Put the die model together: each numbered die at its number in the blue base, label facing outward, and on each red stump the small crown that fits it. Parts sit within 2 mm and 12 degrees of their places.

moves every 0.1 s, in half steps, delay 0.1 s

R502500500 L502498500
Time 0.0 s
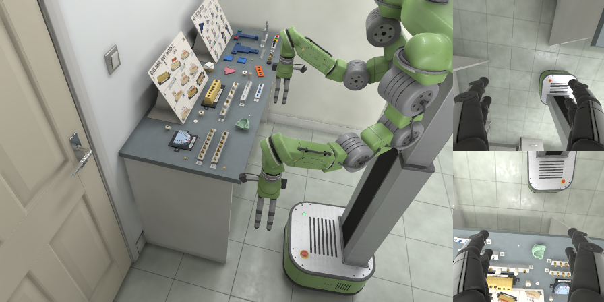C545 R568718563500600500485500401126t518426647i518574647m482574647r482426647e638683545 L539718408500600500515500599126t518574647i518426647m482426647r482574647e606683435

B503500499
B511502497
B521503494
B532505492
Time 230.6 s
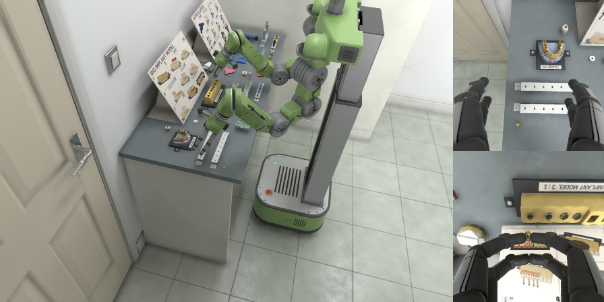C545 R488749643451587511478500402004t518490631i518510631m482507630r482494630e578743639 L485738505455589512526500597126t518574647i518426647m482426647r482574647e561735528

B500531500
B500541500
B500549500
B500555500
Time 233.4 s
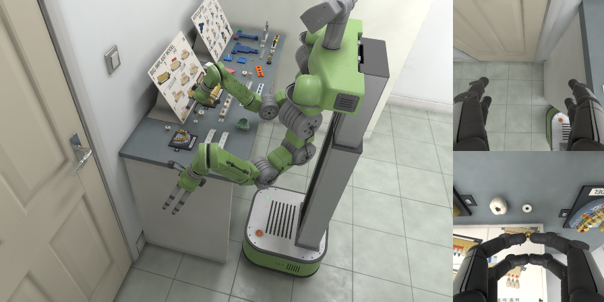C545 R465750566452587512475500403004t518490631i518510631m482507630r482494630e556742565 L466738435456589512526500597126t518574647i518426647m482426647r482574647e542735457

R461506436500506502500
R459506434500506502500
R463506437500506502500t500503498i500495497m500496498r500504498
R465504443500506502500t500504498i500494497m500495498
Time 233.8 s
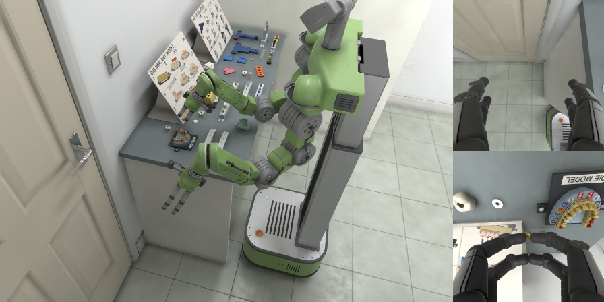C545 R458751554452587514471500404004t518490631i518510631m482507630r482494630e551740560 L466738435456589512526500597126t518574647i518426647m482426647r482574647e542735457

R470504448500506502500i500493496m500495497r500505497
R475504456t500505497i500492495m500494496r500506496
R478504462500502500500t500504497i500493496m500495497r500505497
R482506469498502500500t500502499i500496498m500498499r500503499
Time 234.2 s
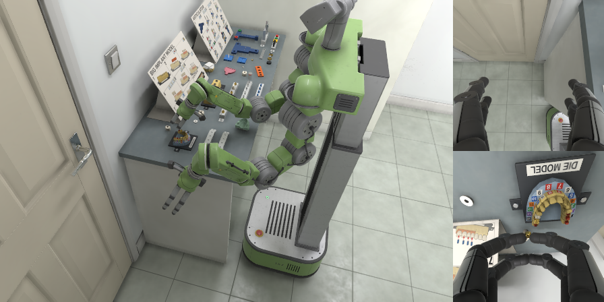C545 R451753544453587517468500405004t518490630i518510631m482506629r482494629e545737554 L466738435456589512526500597126t518574647i518426647m482426647r482574647e542735457

R487506477r500502499
R491506484500502502500
R496504491
R499502496
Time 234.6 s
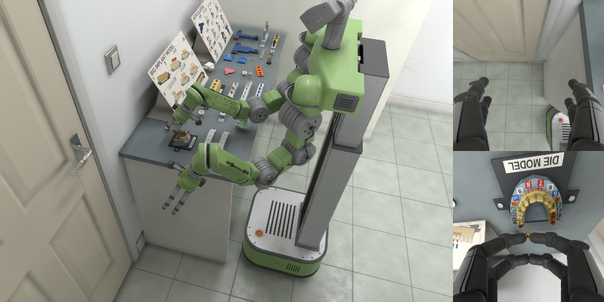C545 R448754539453587517466500406004t518490631i518510631m482507630r482494630e543735551 L466738435456589512526500597126t518574647i518426647m482426647r482574647e542735457

hold
hold
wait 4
R506500510500502500500
R511500517500504502500
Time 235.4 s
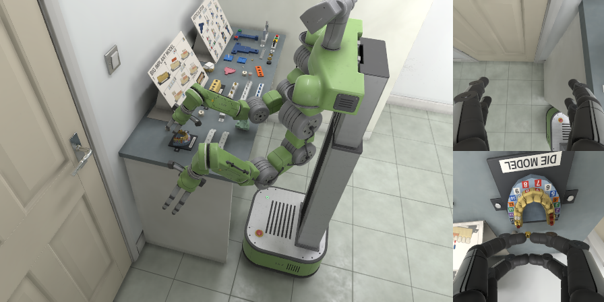C545 R448754538453586517466500406004t518490631i518510631m482507630r482494630e543735551 L466738435456589512526500597126t518574647i518426647m482426647r482574647e542735457

R510502519
R509504516500502502500
R506506510
R505508505502502500500
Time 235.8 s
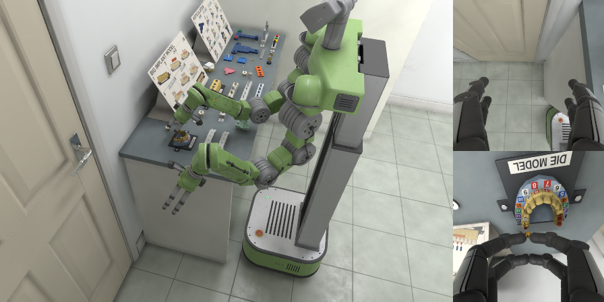C545 R449755542452586518464499407004t518490631i518510631m482507630r482494630e544737552 L466738435456589512526500597126t518574647i518426647m482426647r482574647e542735457

R503506503
R502506500
R502506500
R502506500
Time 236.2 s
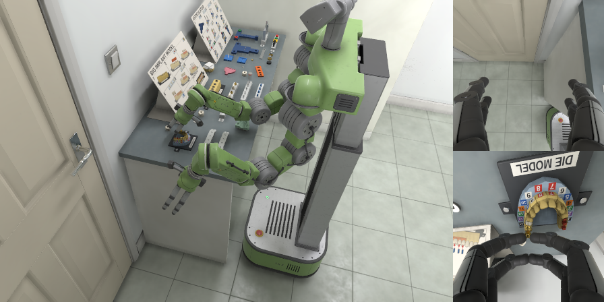C545 R450757542452586519463500407004t518490631i518510631m482507630r482494630e545738552 L466738434456589512526500597126t518574647i518426647m482426647r482574647e542735457

R503506503
hold
Rt500503498i500495497m500497498r500503498
Ri500494497m500496498r500504498
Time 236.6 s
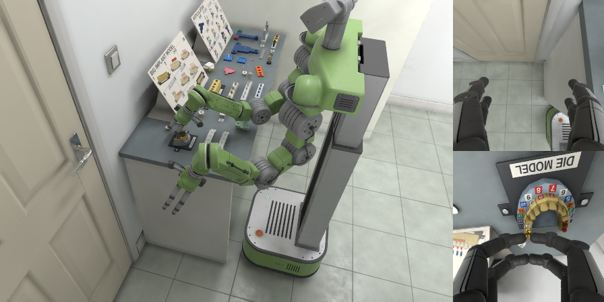C545 R450758542452586519463500407004t518490630i518510631m482507630r482494630e545738552 L466738435456589512526500597126t518574647i518426647m482426647r482574647e542735457

Rt500504498i500493496m500495497r500505497
Rm500494497r500506497
Ri500494497m500496498r500505498
R502500500t500501499i500498499m500499499r500501499
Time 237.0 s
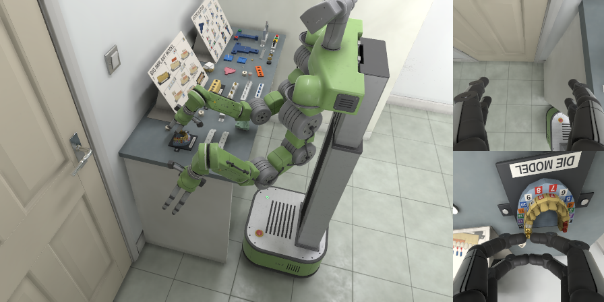C545 R450758542452586519463500407004t518490630i518510631m482506629r482494629e545738552 L466738435456589512526500597126t518574647i518426647m482426647r482574647e542735457

R502496500t500499500i500501500m500501500r500499500
R502492500498498500500t500498500m500501500r500498500
R502488502498496500500t500498500i500502500m500502500r500498500
R502488502t500497500i500503500m500503500r500497500
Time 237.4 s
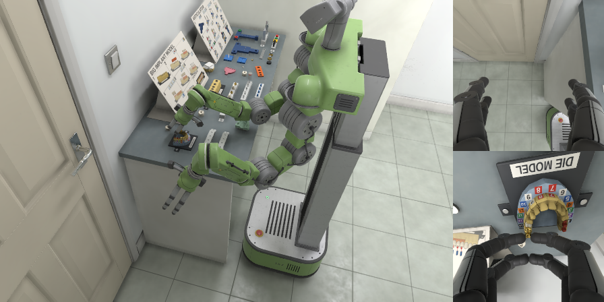C545 R450757542453586518464500407006t518489630i518511631m482508630r482493630e545738552 L466738435456589512526500597126t518574647i518426647m482426647r482574647e542735457

Rt500496500i500505500m500507500r500493500
hold
Ri500502500m500505501r500495501
Rt500505500i500497500m500497501r500503501
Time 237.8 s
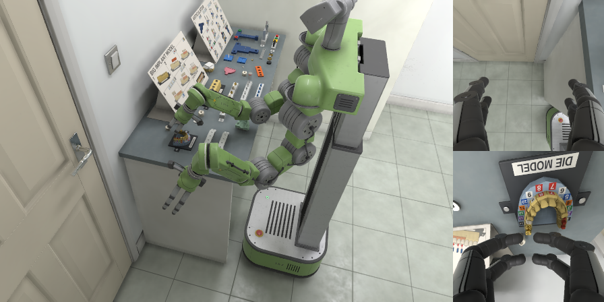C545 R450756542453586517465500406014t518485630i518515631m482514630r482487630e545738553 L466738435456589512526500597126t518574647i518426647m482426647r482574647e542735457

R502494500500498500500t500506501i500495500
R502490500t500506500i500495500m500495500r500505500
R502492502500498498500t500504500i500495500m500495500r500505500
R502498502t500504500i500495500m500495500r500505500
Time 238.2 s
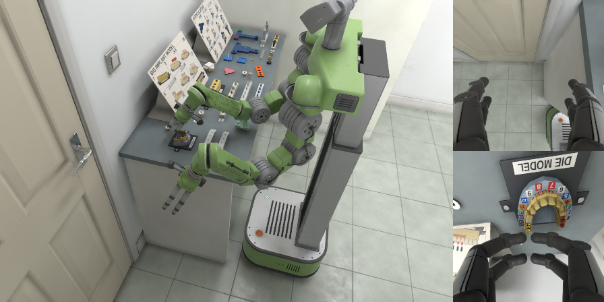C545 R450755542452586517466500406004t518491631i518511631m482510631r482490631e545737553 L466738435456589512526500597126t518574647i518426647m482426647r482574647e542735457

R502504500i500495500m500495500r500505500
R502508500t500504500i500495500m500496500
R502512500t500501499i500497498m500496498r500504498
R502514502t500503497i500494496m500493495r500507495
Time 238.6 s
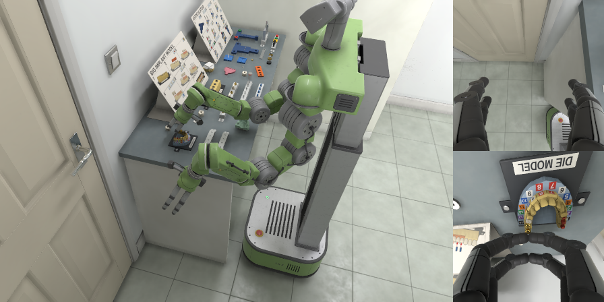C545 R450756542453587517466500406000t518494631i518507631m482507632r482493632e544737553 L466738435456589512526500597126t518574647i518426647m482426647r482574647e542735457

R503514503t500505496i500491494m500490494r500510494
R503514503
hold
hold
R504508501t500503498i500493497m500493495r500508495
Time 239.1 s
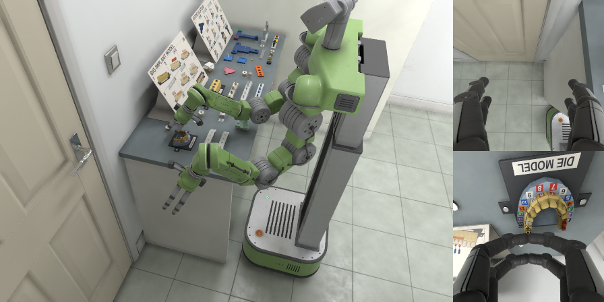C545 R449757542453587517466500406000t518494629i518506629m482506631r482494631e544738553 L466738435455589512526500597126t518574647i518426647m482426647r482574647e542735457

R504502501500500500500t500498501i500500499m500499498r500501498
R502498500t500492501i500507501m500507499r500493499
R502494502t500490502i500510501m500510500r500490500
R503484503i500508502
R503470503i500505501m500505501
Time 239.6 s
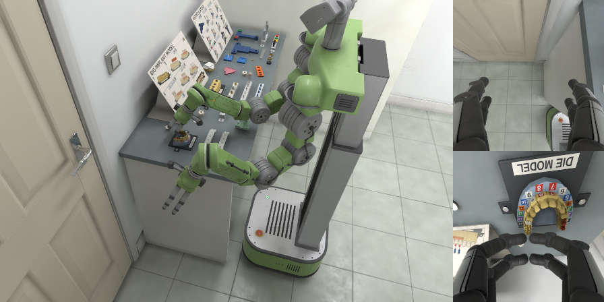C545 R449757542453587517466500406006t518488630i518511630m482510630r482490630e544737553 L466739435456589512526500597126t518574647i518426647m482426647r482574647e542735457

R503456503
R507448508500498500500
R518458531500492498500
R532472560501486496500
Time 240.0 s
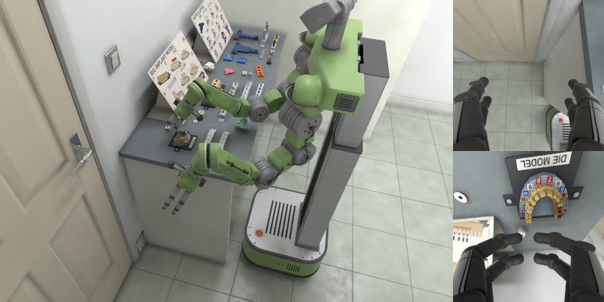C545 R450749542453587517467500406015t518484631i518515631m482515631r482485630e543734552 L466738435456589512526500597126t518574647i518426647m482426647r482574647e542735457

R544488581502480492500
R548496590502478492500
R551500593504476493500
R551500593504476493500
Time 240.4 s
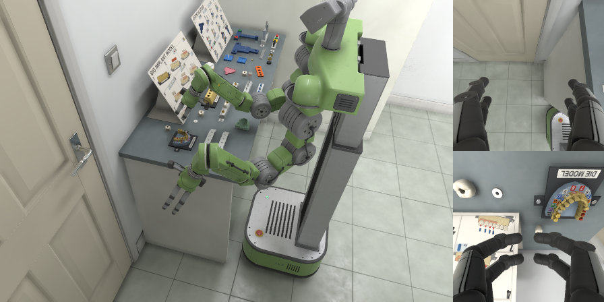C545 R457745557454588511479502402016t518484631i518516631m482515631r482484630e547736561 L466738435456589512526500597126t518574647i518426647m482426647r482574647e542735457

R551500593504476491500
R551502595502478490500
R551502595502478490500
R551500593502476492500
